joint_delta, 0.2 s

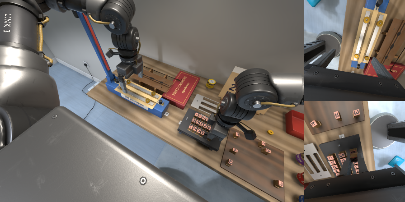R joints 100 9 -111 114 -69 2 105, 429 -74 104, 0 -1 -100, -100 3 0, 19. L joints 123 48 -122 126 -72 14 73, 431 332 208, 0 0 -100, 100 -2 0, 110. Torso joints 763. Base. Camera 114 40 622, 52 31 -80, 51 -86 0

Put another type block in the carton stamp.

R497488505487502500495481 B500500500
